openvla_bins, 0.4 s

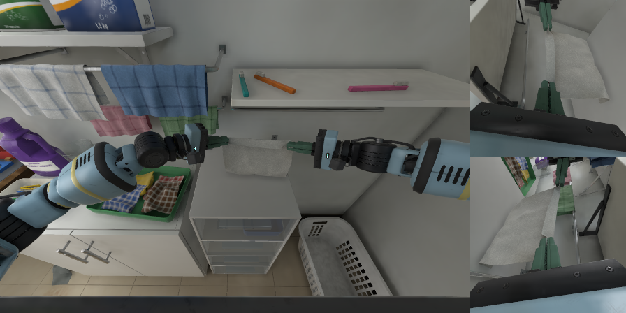R 185 -34 511, -83 -16 54, -21 -79 -57, 2. L -34 -51 501, 82 -16 54, -22 79 57, 2. Base. Head 0 43. Camera 1398, 0 -73 -68

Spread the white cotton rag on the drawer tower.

131 142 126 128 128 128 0 129 147 129 128 129 127 0 128 128 128 128 128
